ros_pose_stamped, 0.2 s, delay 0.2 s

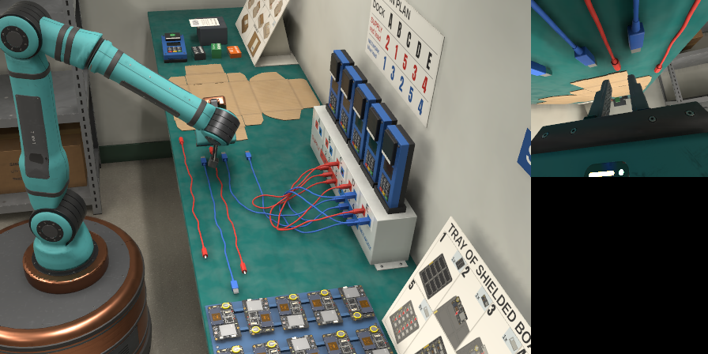R 534 16 47, 0 75 -67, -100 0 0, 27. Base. Camera 305 -1656 1098, 19 80 -57, 98 -21 3
pose: {position: {x: 0.5340, y: 0.0163, z: 0.0471}, orientation: {x: -0.646, y: 0.645, z: 0.290, w: 0.287}}
gripper: {position: 0.0270}
base: {forward: 0.0000, left: 0.0000, turn_left: 0.000}

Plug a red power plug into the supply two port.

pose: {position: {x: 0.5347, y: 0.0218, z: 0.0166}, orientation: {x: -0.645, y: 0.646, z: 0.289, w: 0.288}}
base: {forward: 0.0002, left: -0.0001, turn_left: 0.000}
